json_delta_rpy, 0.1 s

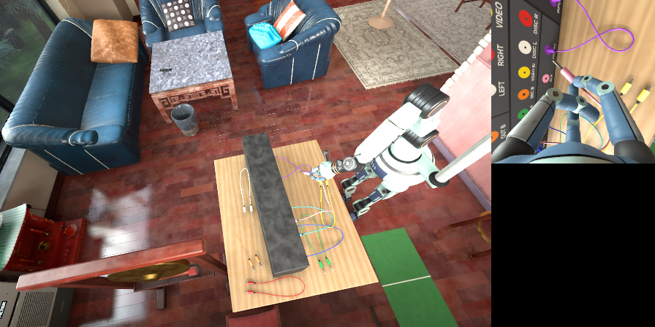R 535 -19 157, 51 -40 -76, -67 37 -64, 14, tips 0 28 99, 7 4 146, -7 4 146. Base. Camera 942 456 1254, -6 -51 -86, -96 27 -9

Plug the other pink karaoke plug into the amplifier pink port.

{"arm": {"position": {"x": 17.4, "y": 9.4, "z": -13.5}, "rotation": {"roll": -1.4, "pitch": 1.1, "yaw": 4.8}, "grip": 0.12}}
